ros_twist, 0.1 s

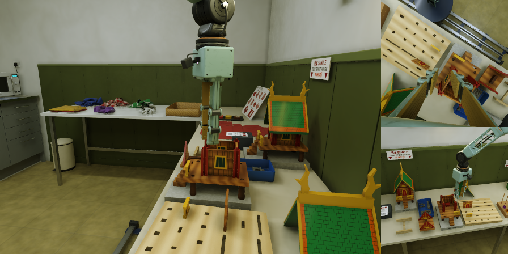R 475 -551 241, 1 0 -100, 92 38 1, 40. Camera -219 -596 427, 96 14 -23, 15 -99 0

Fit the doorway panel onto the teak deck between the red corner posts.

twist: {linear: {x: -0.076, y: -0.041, z: -0.045}, angular: {x: 0.03, y: -0.03, z: 0.69}}
gripper: {position: 0.040}
